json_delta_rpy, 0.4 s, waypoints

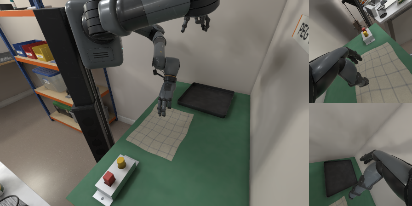R 505 17 460, 0 0 -100, 100 0 0, 96, tips 17 -13 122, 29 106 123, 6 107 125, -13 40 67. L 294 -182 133, 0 -2 -100, 46 89 -2, 63, tips 17 -12 124, 28 -91 126, 6 -91 125, -13 -40 66. Base. Camera 148 -765 593, 13 81 -58, 98 -19 -4

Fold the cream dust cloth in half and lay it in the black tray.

{"right": {"position": {"x": 0.0, "y": -0.2, "z": 0.0}, "thumb": {"thumb_x": 0.0, "thumb_y": 0.3, "thumb_z": 0.1}, "ring": {"ring_x": -0.2, "ring_y": -0.1, "ring_z": 0.3}}, "left": {"position": {"x": -66.7, "y": 64.8, "z": -4.1}, "rotation": {"roll": 0.3, "pitch": -0.3, "yaw": -14.8}, "grip": 0.73, "thumb": {"thumb_x": 0.0, "thumb_y": 8.0, "thumb_z": -1.0}, "index": {"index_x": 0.0, "index_y": 1.0, "index_z": -1.0}, "middle": {"middle_x": 0.0, "middle_y": 1.0, "middle_z": 0.0}, "ring": {"ring_x": 0.0, "ring_y": 0.0, "ring_z": 1.0}}}
